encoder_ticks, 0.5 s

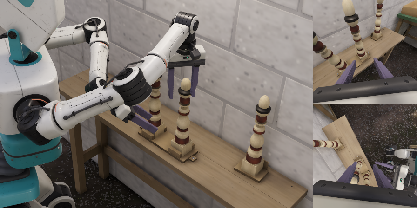R joints 123 26 -106 68 -63 100 142, 533 -187 358, 1 0 -100, -98 21 -1, 64. L joints 96 -3 -100 108 -132 91 107, 457 -104 193, 72 -10 -69, -13 -99 0, 68. Torso joints 298. Base. Camera -67 -1340 1256, 33 74 -59, 92 -39 2
3447,2347,838,2818,1334,3185,3661,64,3142,2010,911,3278,545,3083,3271,68,298,0,0,2048

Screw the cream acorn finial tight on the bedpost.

done
